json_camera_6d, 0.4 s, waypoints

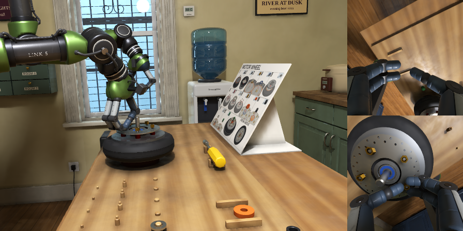R -136 39 789, 4 98 18, -51 17 -84, 3, tips 0 -11 129, 12 9 130, -12 10 130. L -132 -92 1156, 4 98 18, 91 4 -41, 16, tips 0 17 129, 12 -16 131, -12 -15 131. Base. Camera 284, -4 -98 -18
{"right": {"position": [-0.136, 0.039, 0.789], "rotation": [0.861, 0.058, -0.506, -0.508, 0.174, -0.844], "gripper": 0.003, "thumb": [0.000, -0.011, 0.129], "index": [0.012, 0.009, 0.130], "middle": [-0.012, 0.010, 0.130]}, "left": {"position": [-0.132, -0.092, 1.156], "rotation": [0.412, -0.182, 0.893, 0.910, 0.038, -0.412], "gripper": 0.016, "thumb": [0.000, 0.017, 0.129], "index": [0.012, -0.016, 0.131], "middle": [-0.012, -0.015, 0.131]}, "base": [0.000, 0.000, 0.000]}

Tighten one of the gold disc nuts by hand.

{"right": {"position": [-0.140, 0.040, 0.789], "rotation": [0.902, -0.118, 0.416, 0.430, 0.143, -0.892], "gripper": 0.010, "thumb": [0.000, -0.013, 0.129], "index": [0.012, 0.013, 0.130], "middle": [-0.012, 0.013, 0.130]}, "left": {"position": [-0.133, -0.092, 1.156], "rotation": [0.412, -0.182, 0.893, 0.910, 0.038, -0.412], "gripper": 0.017, "thumb": [0.000, 0.017, 0.129], "index": [0.012, -0.016, 0.131], "middle": [-0.012, -0.015, 0.130]}, "base": [0.000, 0.000, 0.000]}
